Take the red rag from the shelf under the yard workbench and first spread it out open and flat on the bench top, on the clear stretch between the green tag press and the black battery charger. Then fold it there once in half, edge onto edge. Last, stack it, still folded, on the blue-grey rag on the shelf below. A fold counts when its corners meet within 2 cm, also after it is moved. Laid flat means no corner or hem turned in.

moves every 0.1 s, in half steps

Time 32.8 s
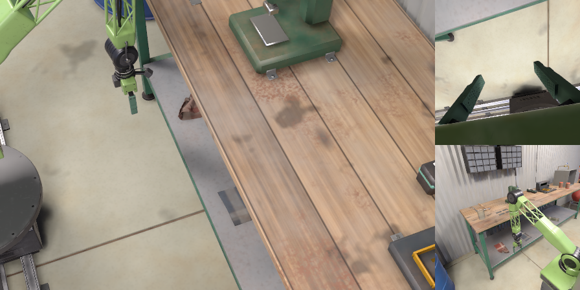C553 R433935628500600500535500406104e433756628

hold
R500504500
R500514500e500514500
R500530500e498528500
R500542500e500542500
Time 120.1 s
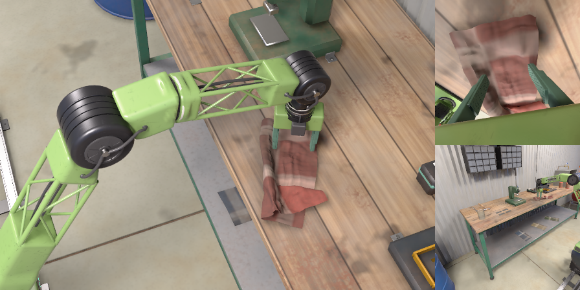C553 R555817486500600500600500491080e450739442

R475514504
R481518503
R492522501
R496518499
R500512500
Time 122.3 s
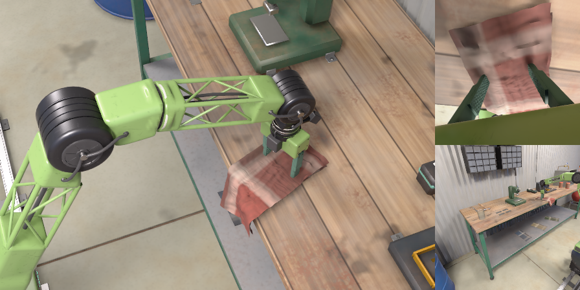C553 R548821476500600500565500424080e442734436

R489502482500542500500
R487502483500540502500
R485502483500538502500
R479502480500530500500
R470502476500522500500
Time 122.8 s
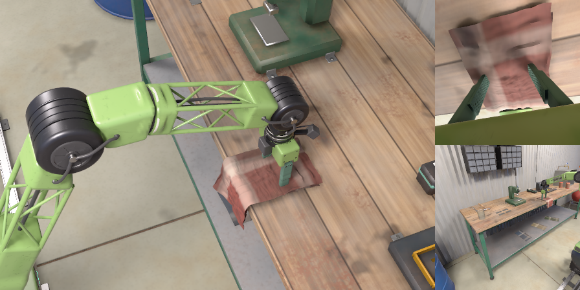C553 R543821471500600500537500407080e438731434

R460502475
R450502475
R443502476
R443502478
R454502484
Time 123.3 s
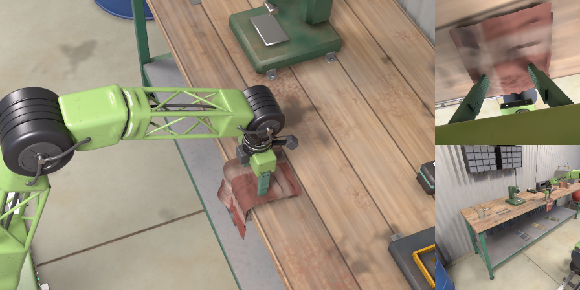C553 R530821465500600500535500406080e426725429

R467502490
R485502495
hold
R500504500
hold
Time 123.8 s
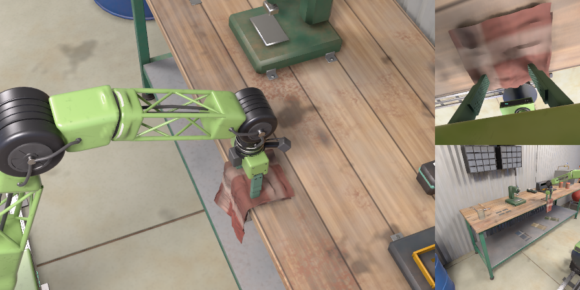C553 R527821464500600500535500406080e422724427

hold
hold
hold
hold
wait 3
R508502503
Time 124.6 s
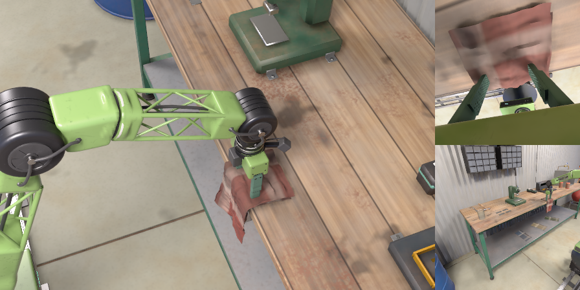C553 R527821464500600500535500406080e422724427

R517502507
R532504512
R548502517
R557502520
R559504523
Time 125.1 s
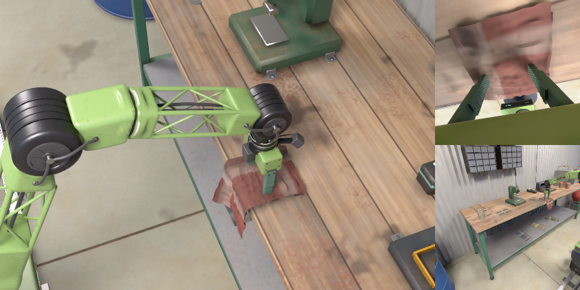C553 R536821467500600500535500406080e431727430

R561502523
R561502523
R561504523
R561502523
R561502521
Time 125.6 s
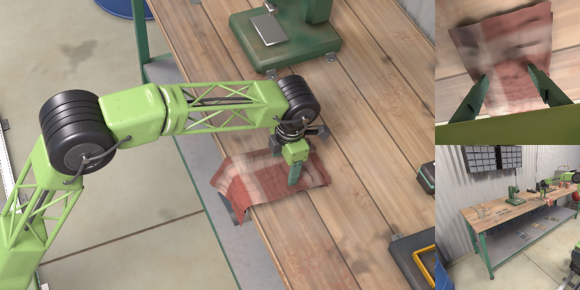C553 R551821473500600500535500406080e445735435

R561504521
R561502523
R561502523
R561502523
R561502523
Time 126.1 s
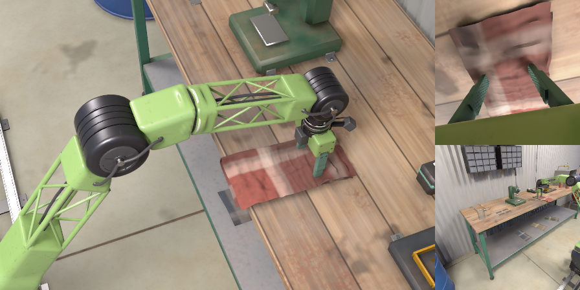C553 R567821479500600500535500406080e459745440

R559504521
R551504519
R540502515
R527500511
R513492504
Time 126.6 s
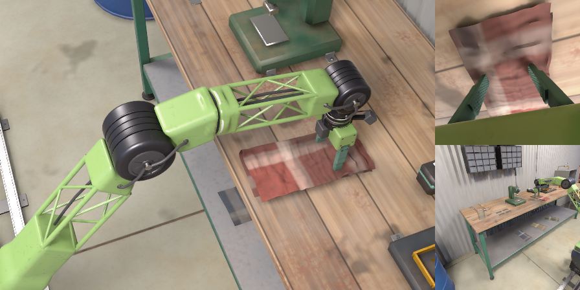C553 R578821483500600500535500406080e470754444

R504478501
R494456497
R487442496500500500504
R464436487
R443440480500500500508
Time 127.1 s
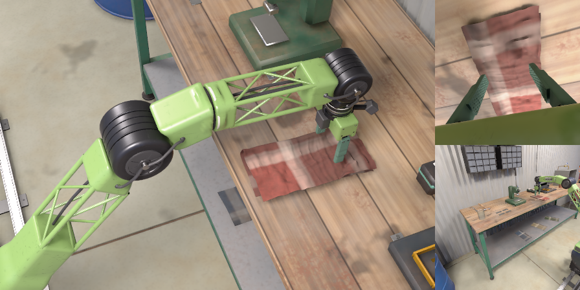C553 R577811482500600500535500406084e466751443

R424438472
R420442472500500500505
R416440469
R416440469500500500505
R416442469
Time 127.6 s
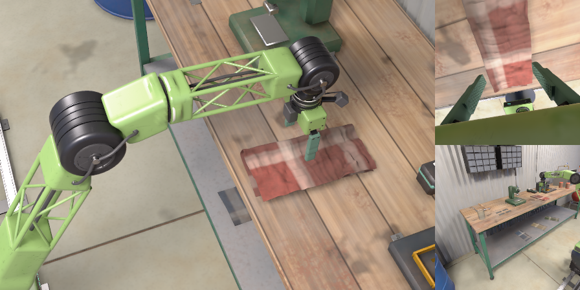C553 R556796475500600500535500406096e445735435

R418442471500500502504
R424446472
R435454476
R454468484
R471480491
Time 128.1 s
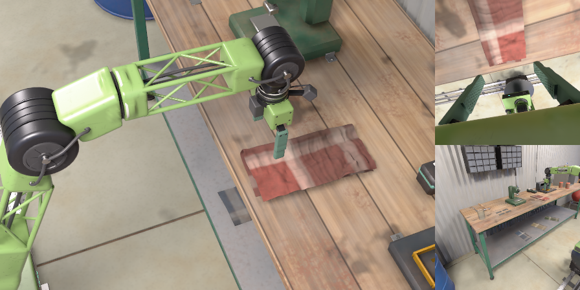C553 R536781467500600500535500406103e427726429

R487492496
hold
hold
hold
R502502502500506500500
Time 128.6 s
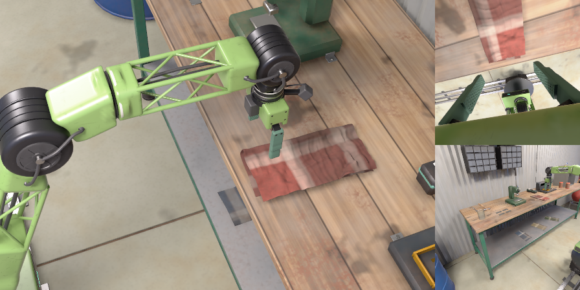C553 R534780467500600500535500406103e425725429

R501508504500514500495
R501516508500526500500
R500524510500538500491
R501532514500550500500
R503538517500558500492
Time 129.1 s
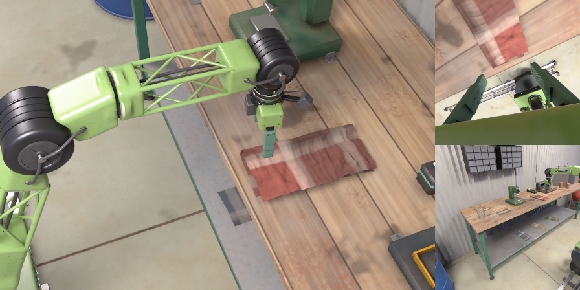C553 R534785469500600500507500400091e426725430

R503540519500564500500
R503540519500566500491
R503540519500568500500
R505542519500568500491
R503542519500566500500
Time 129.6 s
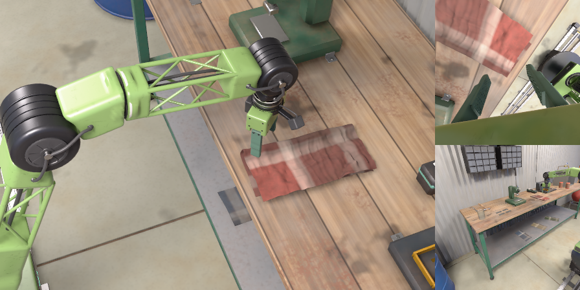C553 R535796474500600500448500414069e428726432

R503540519500566500492
R501538518500566500500
R503538517500564500495
R501534514500556500500
R502532511500544500500
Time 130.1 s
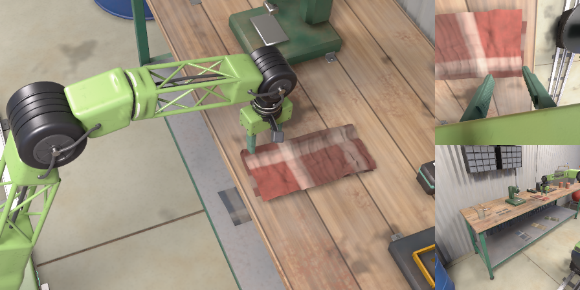C553 R536806479500600500410500457056e430728435

R501530508500528498500
R501534508500514498500
R499538508
R499540506
R494530509
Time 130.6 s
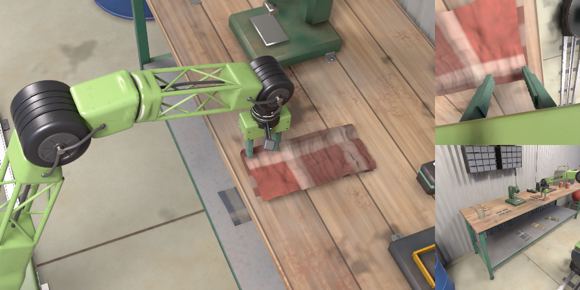C553 R536815480500600500405500470056e432729436

R493520517
R492514521
R494514521
R492512521
R493514519
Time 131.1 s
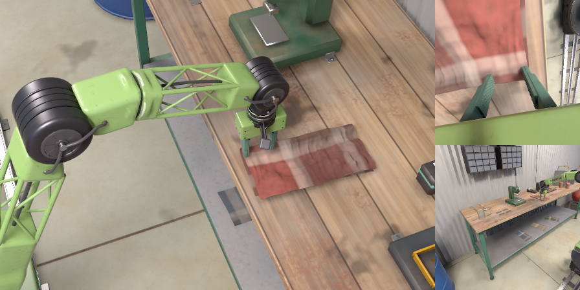C553 R534820485500600500405500469056e432729439

R496514513500500500497
R499514508
R500508502500500500490
R500504500500500500504
R500504500500500500509
